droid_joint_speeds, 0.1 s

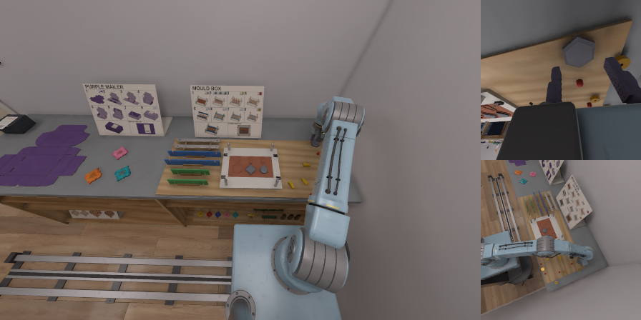R joints 18 65 -3 62 -13 63 -38, 685 -227 57, -1 0 -100, -2 -100 0, 59. Torso joints 524. Base. Head 1 54. Camera 14 186 742, 59 1 -80, 2 -100 0

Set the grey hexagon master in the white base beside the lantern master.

[0.01, 0.03, 0.00, -0.04, 0.00, 0.01, -0.01, 0.18, -0.001, 0.000, 0.000, 0.00, 0.00, 0.00]
